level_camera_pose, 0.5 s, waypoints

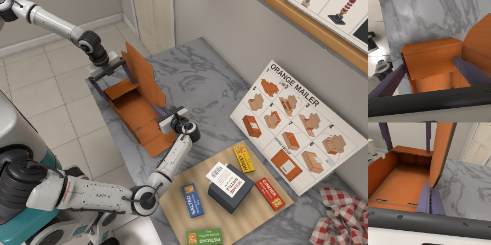R -125 851 679, -58 34 74, 79 0 61, 3. L -290 813 746, 19 98 0, 77 -15 62, 128. Base. Camera 1694, 0 82 57, 100 0 0
R469713420442534574579500561003 L427703437519598500577485562128 B500500500

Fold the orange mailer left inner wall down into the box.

R468713420442533574579500562000 L427712437501600499578500562128
